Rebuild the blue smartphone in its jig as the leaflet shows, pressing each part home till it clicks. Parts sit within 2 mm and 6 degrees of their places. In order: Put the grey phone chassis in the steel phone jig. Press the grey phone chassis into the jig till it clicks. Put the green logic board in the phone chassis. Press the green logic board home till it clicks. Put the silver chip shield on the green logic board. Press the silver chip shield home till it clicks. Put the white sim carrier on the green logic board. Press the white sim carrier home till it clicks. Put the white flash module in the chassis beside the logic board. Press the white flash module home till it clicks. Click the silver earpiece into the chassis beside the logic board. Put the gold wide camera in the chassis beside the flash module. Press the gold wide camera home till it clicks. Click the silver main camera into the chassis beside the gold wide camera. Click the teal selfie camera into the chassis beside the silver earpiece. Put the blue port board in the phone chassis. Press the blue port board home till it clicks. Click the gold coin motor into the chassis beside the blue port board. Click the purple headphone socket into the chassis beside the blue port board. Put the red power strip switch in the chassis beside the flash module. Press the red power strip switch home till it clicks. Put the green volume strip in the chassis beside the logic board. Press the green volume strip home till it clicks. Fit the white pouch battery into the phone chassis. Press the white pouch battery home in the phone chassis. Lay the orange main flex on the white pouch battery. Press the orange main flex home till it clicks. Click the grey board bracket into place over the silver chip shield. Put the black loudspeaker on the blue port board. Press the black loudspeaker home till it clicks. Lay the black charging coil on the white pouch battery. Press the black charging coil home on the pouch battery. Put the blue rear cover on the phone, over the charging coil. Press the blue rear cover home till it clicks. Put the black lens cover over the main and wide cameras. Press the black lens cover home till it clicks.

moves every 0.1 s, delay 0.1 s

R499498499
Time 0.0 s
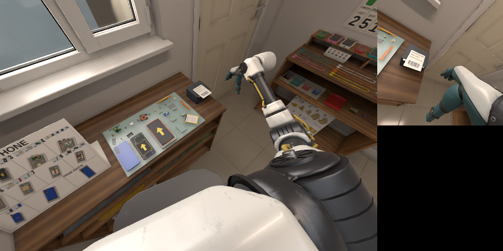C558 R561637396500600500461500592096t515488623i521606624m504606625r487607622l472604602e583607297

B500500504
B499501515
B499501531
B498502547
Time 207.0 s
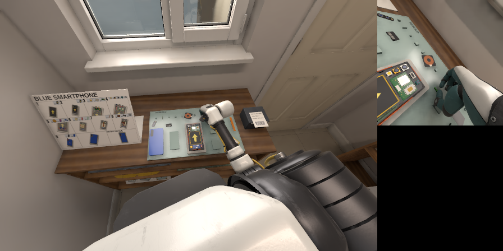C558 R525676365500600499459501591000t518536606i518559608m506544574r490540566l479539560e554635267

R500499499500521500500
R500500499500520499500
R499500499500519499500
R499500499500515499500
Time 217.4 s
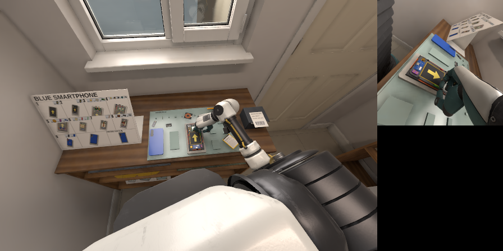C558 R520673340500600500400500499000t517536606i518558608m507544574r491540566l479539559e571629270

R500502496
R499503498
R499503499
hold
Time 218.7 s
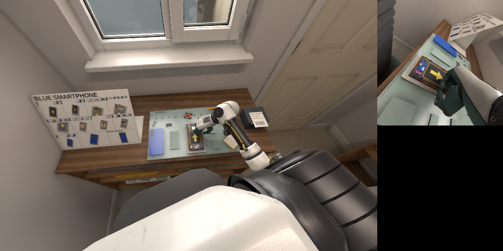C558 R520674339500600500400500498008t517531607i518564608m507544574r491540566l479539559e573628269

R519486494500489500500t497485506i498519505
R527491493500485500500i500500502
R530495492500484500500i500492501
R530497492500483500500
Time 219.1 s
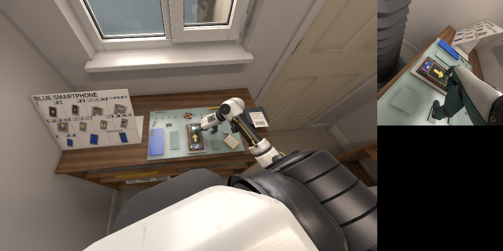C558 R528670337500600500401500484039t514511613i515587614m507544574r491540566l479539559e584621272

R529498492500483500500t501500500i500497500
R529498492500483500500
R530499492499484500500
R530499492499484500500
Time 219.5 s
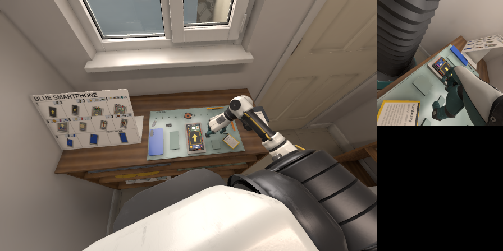C558 R539669334500600500407500463037t514511613i515583614m507544574r491540566l479539559e592614274

R530499492499484500500
R529500492500483500500
R530503492500483500500
R527506493500485500500
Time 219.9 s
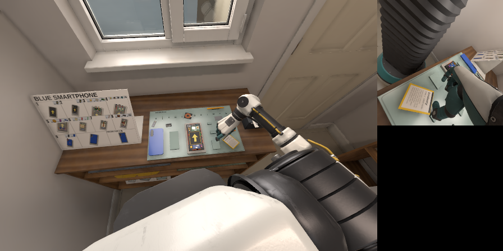C558 R550670331499600500417499444037t515511613i515583614m507544574r491540566l479539559e597608276

R522511494500488500500
R514511495500492499500
R506508497
R501503499
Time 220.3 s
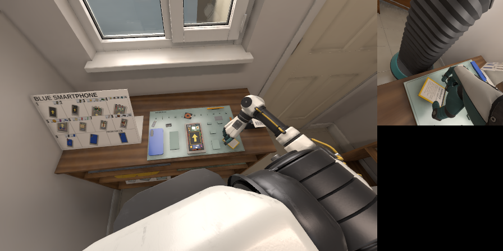C558 R558674329499600500426499432037t515511613i515583614m507544574r491540566l479539559e597608275

hold
R499499500500500500500
hold
hold
R500501499
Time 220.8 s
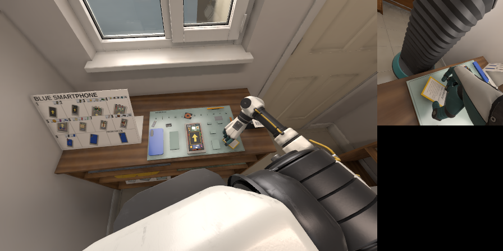C558 R558675329499600500427499432037t515511613i515583614m507544574r491540566l479539559e596609275

R500504499500499500500
R499507498
R499507499
R499506499
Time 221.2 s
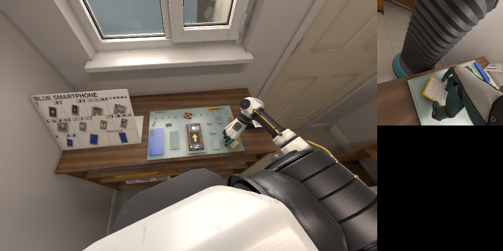C558 R559677329499600499427499431037t515511613i515583614m507544574r491540566l479539559e595611275

hold
R499501500
hold
hold
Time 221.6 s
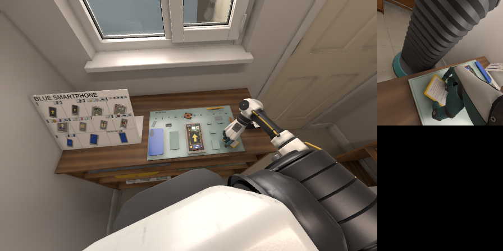C558 R559678329499600499427499431037t515511613i515583614m507544574r491540566l479539559e594612275

hold
Ri501495493
hold
Ri501496495
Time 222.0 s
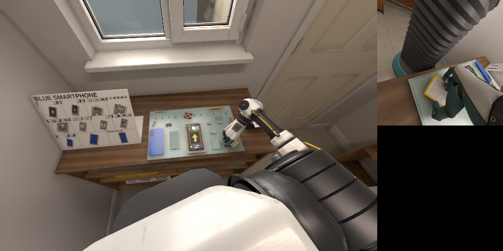C558 R559678329499600500427499431035t515511613i516578608m507544574r491540566l479539559e594612275

Rt500501499i500500501
Rt500505498i500498500m500500499r499500498l500501499
Rm500500497r500500497l500501498
Rl501500497
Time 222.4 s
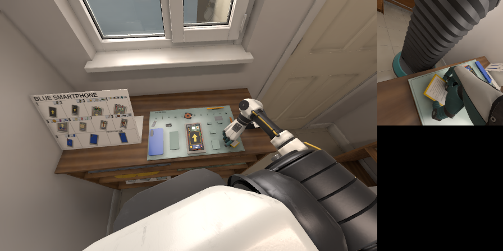C558 R559678329499600500427499431032t515513612i516577608m507544573r490540564l479539558e594612275

R499498499t501503498i501497499m500500497r500500497l500500498
R499497499m500500497r500500497l500500498
R499496499t501503497m500500497l500501498
R499494500r500501498
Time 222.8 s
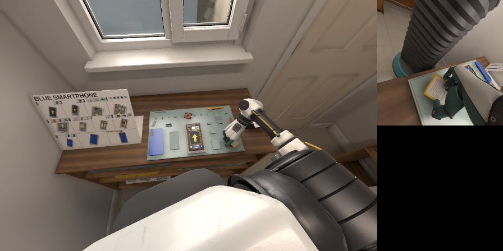C558 R559678329499600500427499431029t516515610i517575607m507544569r490540561l479540555e594611275

R499492500
R499490500i500498500m500500499
Rt500502499
hold
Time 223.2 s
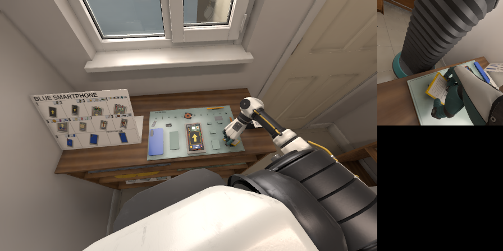C558 R558675329499600500427499431027t516516608i517574607m507544568r490541560l479540554e596610275

R499498499t500502498
hold
Rt500503498i500497499
R500499499501500501500i500498500m500500501
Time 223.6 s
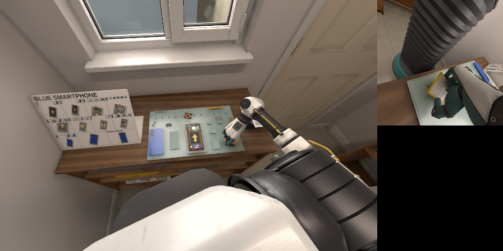C558 R558675329499600500427499431025t516518607i517573607m507544567r490541560l479540554e596609275

R501499498504501502500m500500502r500500501l500500501
R502500497507501505500r500500502l500500502
R502501495511501507500m500500502l500499502
R503502495512501508500m500500502r500500502
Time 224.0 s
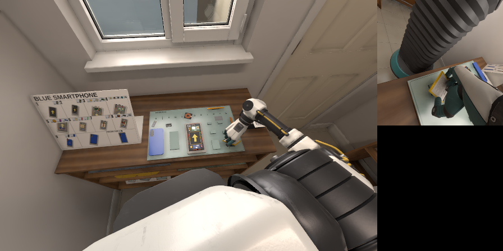C558 R559676328494600507427501432023t516520606i517572608m507544569r490541562l479540556e602603273

R502503494513502508500t501500500m500500502l500499501
R502504496511502508500m500500502r500499502l500500501
R501504496508501506500i500502500
R500503498505500504500l501500501
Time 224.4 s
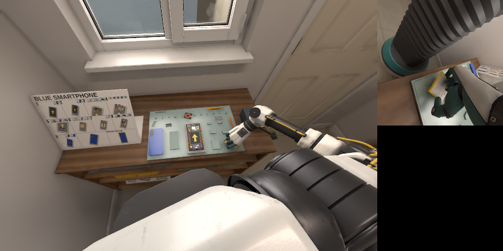C558 R560678327485596522425503434024t516520606i517573608m507544571r491540564l478539557e610592271

R499502499
R499501500t500499500i500501500m499500503r500500502l500500502
Ri499501500l500500502
Rm499500503
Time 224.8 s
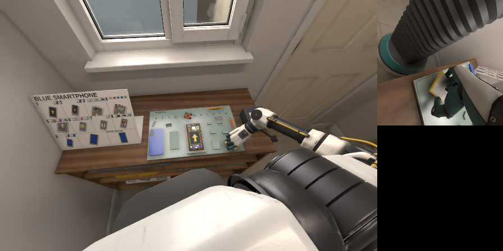C558 R560679327483596524425503434025t517519606i517575608m506544574r491540566l479539559e610592271

Rm500500502
hold
hold
R500498500499500499500t499495504i499507504
R500498500497500497500t498490511i498511510
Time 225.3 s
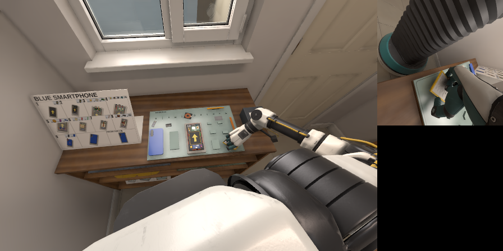C558 R560678327484596523425503434027t516518607i516577609m506543576r491540566l479539560e610592271

R500497501493500495500i499511510m500500499
R500497501491499494500
R500498502489499492500i500507504
R499499501488498491500
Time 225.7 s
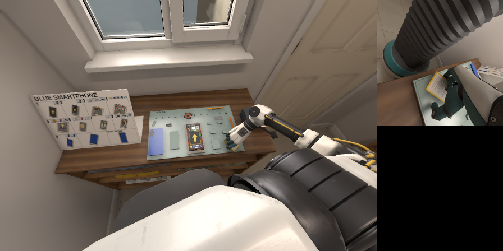C558 R561677327490599513426502433040t515509617i514584618m506543575r491540566l479539560e606599272

R499499501488499491500i500506502
R499499500490499492500
R500499500493499495500i501504500
R500500499497499497500i501502499
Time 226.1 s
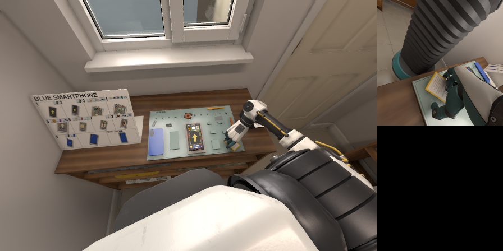C558 R561677327499600500427499432042t515509617i515589620m506543575r491540566l479539560e598608274

Ri501500499
Ri500497499
Rt501499500i500496499
Ri500496499
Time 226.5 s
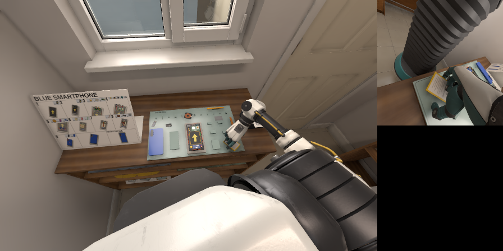C558 R561678327500600499427500431042t514509617i515587619m506543575r491540566l479539560e597609274

hold
hold
hold
hold
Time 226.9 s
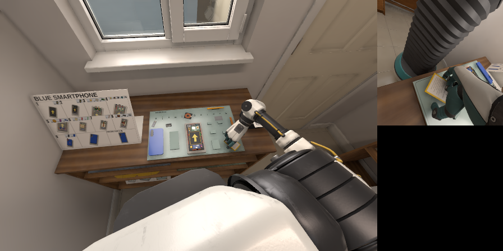C558 R561678327500600499427500431041t515508617i515585618m506543575r491540566l479539560e597609274

Rt501499501
hold
R497499498
R496499497
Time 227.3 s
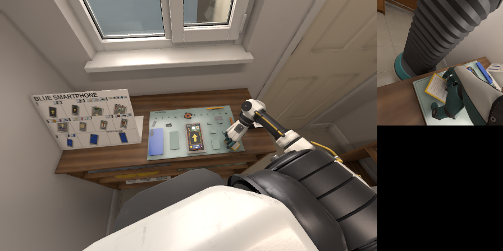C558 R561677327500600500427500431041t515508618i515585618m506543575r491540566l479539560e597609274

R495499496
hold
hold
R498499499t500501499
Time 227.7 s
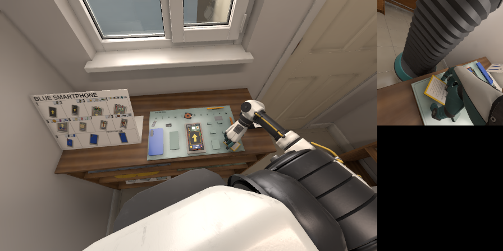C558 R560677326500600500427500431043t516507618i515585618m506543575r491540566l479539560e598609273

Rt500502499
hold
Rt500503497i500498498
R499499500t500504500i500496500m500500499
R498500500500499500500t500508499i501492499m500500497r500500498l500500498
R498500500500498500500t500500499i500501499m500500499r499500500l501500500
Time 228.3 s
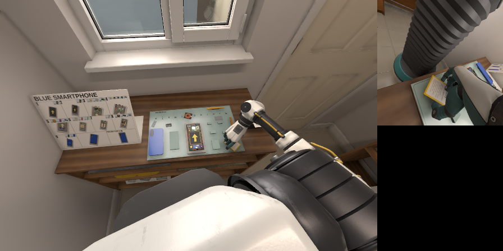C558 R560678326500600499428499431036t516511616i515582617m506543574r491540566l479539559e597609273

Rt500498500i500502500m500500501
Rt500503500i500498500m500500501r500501500l501500500
Rt500508499i501492499m500500497r500500497l500500497
Rt500499499i500501499m500500501r500500501l499500500
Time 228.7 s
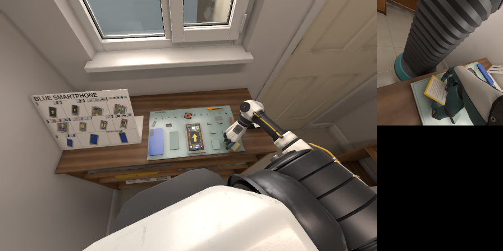C558 R559678326500600499429499430035t516512616i516582617m506543573r490540565l479539558e596610273

Rt499497499m500500501r500500501l500500501
Rt499497499i499503499
Rt500502500i500498500
Rt500504500i500496500m500500497r500500497l500500498
Rt500502498i500497496m500500501r500500501l500500501
Rt500503497i500500499m500500501r500500501l500500501
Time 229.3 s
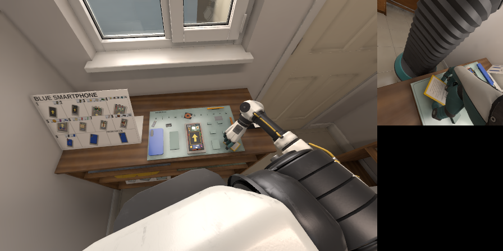C558 R559678326500600499429499430036t515511615i515582616m506544573r490540565l479539558e596610273

Rt500503500i500498500m501500500r500501500l501500500
Rm500500497r500500497l501500497
R499498499t500502500i500495499
Rm500500497r500500497l500500497
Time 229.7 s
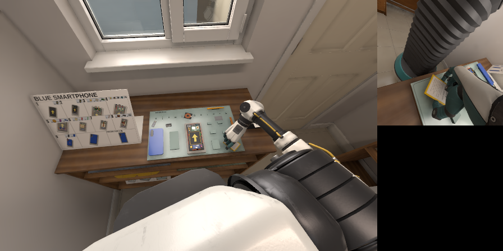C558 R559678326500600499429499430036t515512614i515582615m506543572r490540564l479539558e596610273

R499497499m500500497r500500497
R499495500i501498499m500500497l500501498
R499493500r500501498
R499491500
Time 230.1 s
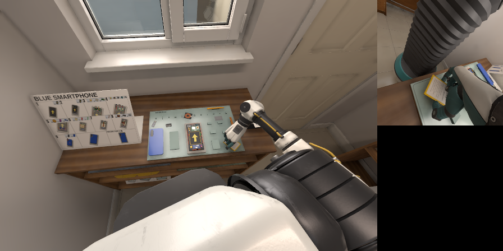C558 R559677326500600499429499430036t515512613i515581614m506543569r490540561l479540555e597609273

R499491499
hold
hold
R499498500
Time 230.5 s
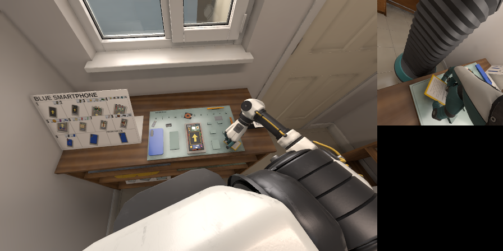C558 R559675326500600499429499430036t515512613i515582614m506543568r490541560l479540555e599607274

hold
R499497500
R496492500500502500500
R490485501500504500500
R479482503500508500500
R466484505501513500500
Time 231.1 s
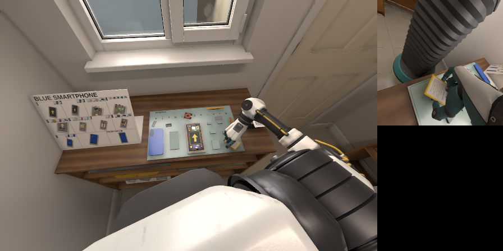C558 R557672326500600499426500432036t515512613i515582614m506543568r490541560l479540555e600605274

R457490506501517500500
R452495506501519500500
R450498506501520500500
R450499506501520500500
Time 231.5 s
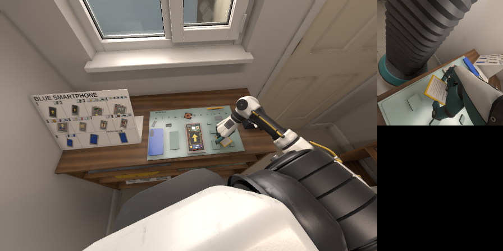C558 R542669328500600500413500450036t515512613i516582614m506543568r490541560l479540555e593614272

R450498507501520500500t501503499i500497500m500501499
R451498507501519500500
R452499507501519500500
R455501506502517499500
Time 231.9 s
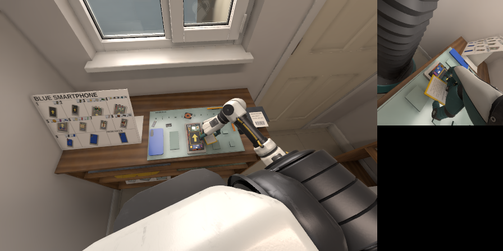C558 R523669331500600501404501474036t515512612i515582614m506544567r490541560l479540555e576627268

R462504504501515499500
R471506503501511499500
R483506502501507500500
R492504501
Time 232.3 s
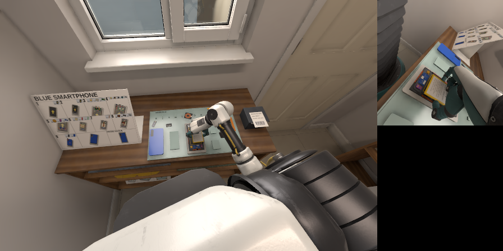C558 R511671333502600502400502492036t515512612i515582614m506544567r490541560l479540555e560634264

R498501500
R499500499
hold
hold
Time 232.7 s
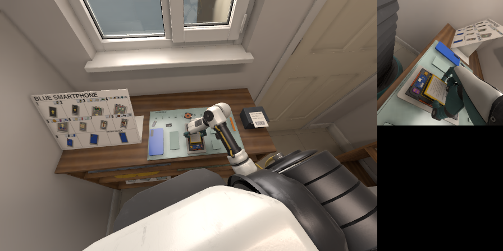C558 R509672333501600502400501493036t515512612i515582614m506544567r490541560l479540555e559634264

hold
R499500499500498503500
R500502499499497505500
R501502499
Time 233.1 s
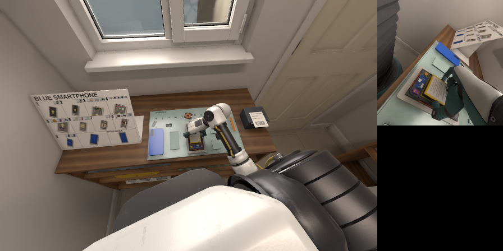C558 R509672333498600502400498491036t515512612i515582614m506544567r490541560l479540555e561634264

R500502499500499502500
R499501499500500501500
hold
hold
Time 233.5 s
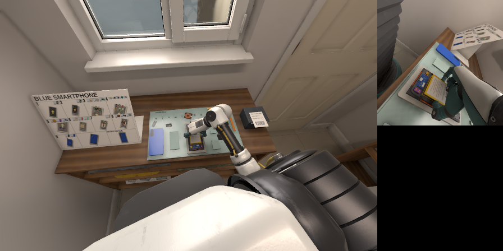C558 R509673333496600502401496491036t515512612i515582614m506544567r490541560l479540555e562633264

R499500500
R499501500
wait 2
Rt500501500i500498499
Rt500500501i500500501
Rt500499503i500502504
R499500499t500498504i500503505
hold
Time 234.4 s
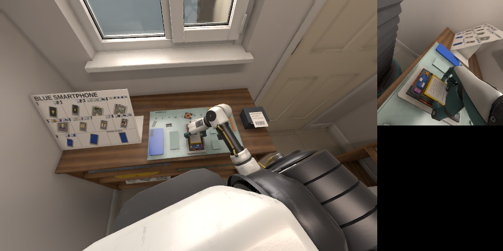C558 R509672333496600502401496490036t515511614i515581617m506544567r490541560l479540555e562633265

hold
Rt500498502
R499503499t500497502i500506501
R499500499
R500496499t500496502i500507501
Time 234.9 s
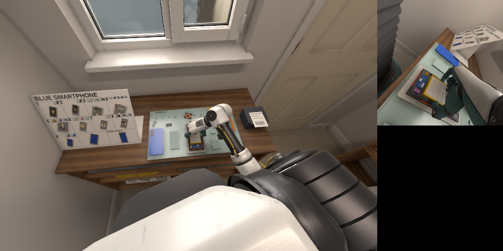C558 R509672333496600502401496491036t515511616i515581618m506544567r490541560l479540555e562633265

R502494500t500496501i500507501
R507493501499500499500i500500499
R513494501499500498500t500497500i500497499m500500501r500500501
R521495501499500497500t500500501i500498499m500499504r500500502l500500502
